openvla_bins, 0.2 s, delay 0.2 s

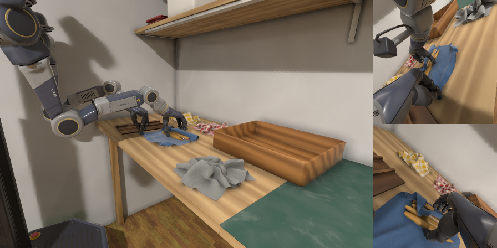R -57 35 951, 10 92 37, 73 -32 60, 60, tips 15 9 124, 21 84 125, 4 84 125, -13 85 122, -27 87 109. L -217 30 954, 5 96 27, -100 4 2, 0, tips 13 -48 122, 22 -48 125, 3 -46 125, -13 -47 122, -28 -49 109. Base. Camera 1070, 1 -96 -27

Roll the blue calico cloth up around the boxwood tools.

130 129 130 121 126 136 199 128 126 128 128 131 128 128 130 128 128 130 128 128 130 127 128 128 128 128 128 128 0 128 128 128 128 128 128 128 128 128 128 128 128 128 128 128 128 128 128
